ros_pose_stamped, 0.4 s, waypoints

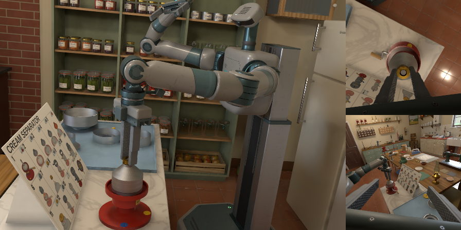R 464 -52 598, 55 77 -33, 73 -63 -27, 128. L 677 613 191, 0 0 -100, -43 90 0, 33. Base. Camera 801 1526 601, -25 -93 -28, -97 23 9
right_pose: {position: {x: 0.4638, y: -0.0515, z: 0.5976}, orientation: {x: -0.769, y: -0.267, z: -0.472, w: 0.338}}
right_gripper: {position: 0.1280}
left_pose: {position: {x: 0.6765, y: 0.6126, z: 0.1914}, orientation: {x: -0.219, y: 0.976, z: 0.000, w: 0.001}}
left_gripper: {position: 0.0330}
base: {forward: 0.0000, left: 0.0000, turn_left: 0.000}

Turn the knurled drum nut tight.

right_pose: {position: {x: 0.4639, y: -0.0515, z: 0.5976}, orientation: {x: -0.769, y: -0.267, z: -0.473, w: 0.338}}
left_pose: {position: {x: 0.6766, y: 0.6124, z: 0.1909}, orientation: {x: -0.223, y: 0.975, z: -0.001, w: 0.000}}
left_gripper: {position: 0.0440}
base: {forward: 0.0000, left: -0.0001, turn_left: 0.000}
